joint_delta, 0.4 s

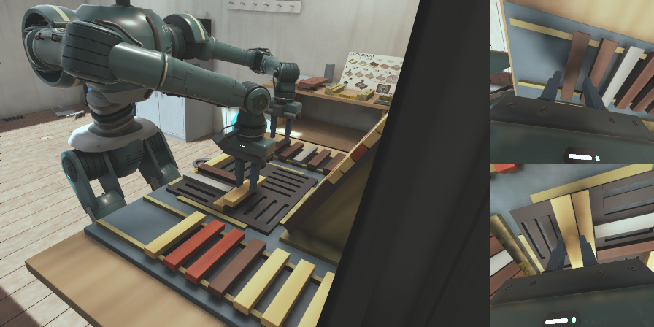R joints 96 19 -110 83 -81 73 -28, 504 -71 72, 0 1 -100, -100 1 0, 27. L joints 64 61 -69 112 -102 92 -42, 418 277 74, 0 -1 -100, 100 0 0, 42. Torso joints 384. Base. Camera 827 -626 436, -46 77 -43, 84 54 6

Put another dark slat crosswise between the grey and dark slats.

R480493492489487484499493 L476495487490476472496500 B500500500
